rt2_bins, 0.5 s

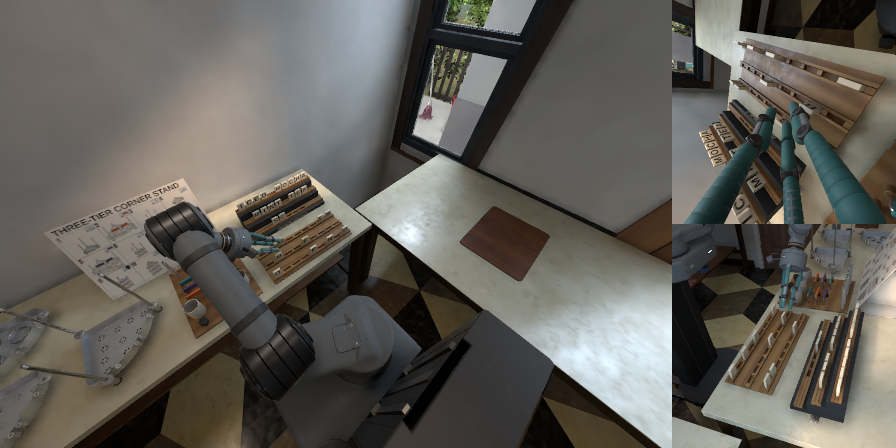R 539 -30 102, -1 -71 -70, -86 37 -36, 26. Base. Camera -2 118 820, 49 -42 -76, -65 -76 0

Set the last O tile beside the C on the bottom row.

0 79 170 113 126 129 126 204 128 128 128
